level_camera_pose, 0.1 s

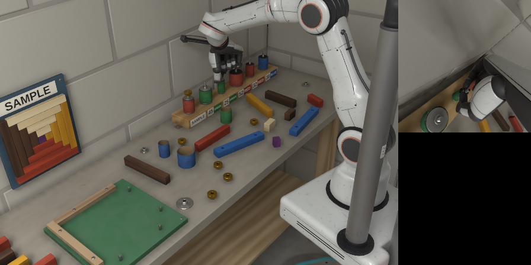R 43 744 1528, 0 100 0, 30 0 95, 3, tips 25 48 155, 25 82 157, 10 62 97, -14 58 86, -31 57 78. Base. Camera 832, -3 54 84, 100 5 0
R511686632500600500530500595003t500500500i500500500m500500500r500500500l500500500 B500500500

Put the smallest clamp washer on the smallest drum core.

R511687632500600500530500595000t499504498i501496498m500500499l500500499
